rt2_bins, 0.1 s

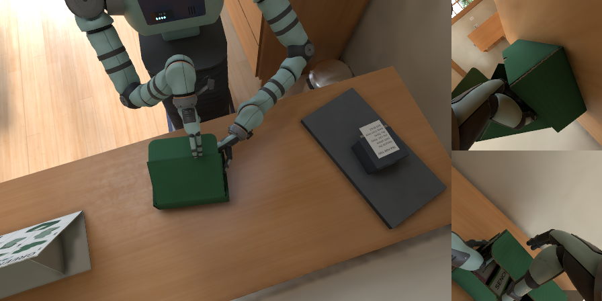R 487 -10 190, 22 -2 -97, 97 -6 22, 81, tips 13 -11 103, 18 89 104, 3 90 105. L 561 46 88, 97 -17 -19, 17 99 -1, 0, tips 12 -33 104, 17 -43 104, 4 -44 104. Base. Camera 825 32 983, -34 4 -94, 20 98 -3

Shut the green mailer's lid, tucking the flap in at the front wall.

0 130 128 125 128 128 128 0 128 128 128 128 128 128 128 128 128 128 128 128 128 128 128 255 128 128 128 128 128 128 128 128 128 128 128 128
